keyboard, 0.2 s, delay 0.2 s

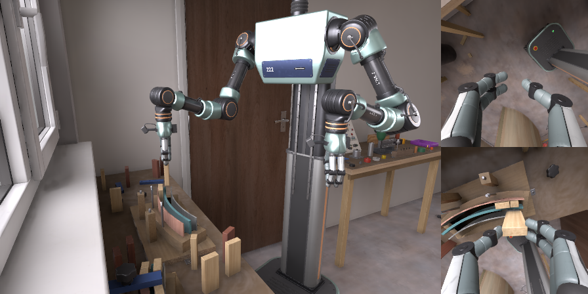R -208 301 998, 0 100 1, -18 -1 98, 35, tips 0 -26 145, 12 26 146, -12 26 146. L 332 303 781, 0 100 1, 9 -1 100, 23, tips 0 21 145, 12 -19 146, -12 -19 146. Base. Camera 1320, 0 25 97, 100 1 0

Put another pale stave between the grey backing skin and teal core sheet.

R> a1 f5 x15
